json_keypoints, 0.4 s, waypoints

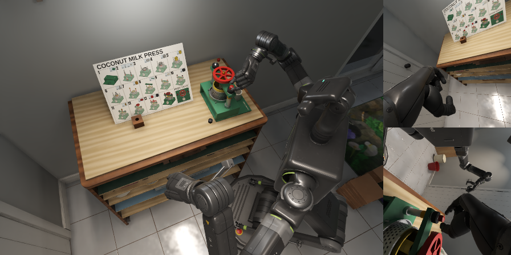R 392 -158 235, 63 34 -70, -47 88 0, 13, tips 15 27 124, 15 66 126, 7 45 64, -10 42 57, -22 41 52. L 373 368 253, -1 0 -100, -98 18 1, 21, tips 17 -22 107, 17 -72 108, 6 -43 74, -10 -40 66, -22 -39 60. Base. Camera 255 575 977, 23 -50 -83, -90 -43 1
{"right": {"points": [316.0, -198.7, 319.0, 399.4, -172.3, 235.2, 383.8, -143.3, 235.4], "thumb": [14.7, 27.3, 124.0], "index": [14.8, 66.0, 125.7], "middle": [6.6, 44.5, 63.7], "ring": [-10.2, 42.1, 56.8], "little": [-22.0, 40.9, 51.9]}, "left": {"points": [373.7, 368.3, 373.4, 353.1, 372.1, 253.5, 393.0, 364.7, 253.3], "thumb": [16.6, -21.9, 106.8], "index": [16.7, -71.7, 107.8], "middle": [6.2, -43.3, 74.0], "ring": [-10.0, -39.8, 65.8], "little": [-21.6, -38.6, 59.8]}, "base": [0.0, 0.0, 0.000]}

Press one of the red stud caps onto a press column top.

{"right": {"points": [328.0, -192.5, 332.3, 400.2, -172.6, 237.0, 384.3, -142.8, 237.2], "thumb": [14.9, 27.3, 124.0], "index": [14.5, 66.4, 125.7], "middle": [6.6, 42.4, 72.2], "ring": [-10.1, 41.1, 62.6], "little": [-21.6, 39.8, 56.9]}, "left": {"points": [373.9, 368.1, 373.4, 352.8, 371.9, 253.5, 393.5, 364.3, 253.3], "index": [17.0, -72.0, 107.9], "middle": [6.3, -43.3, 74.1], "ring": [-10.1, -39.8, 65.8], "little": [-21.3, -38.6, 59.9]}, "base": [0.1, 0.2, 0.000]}
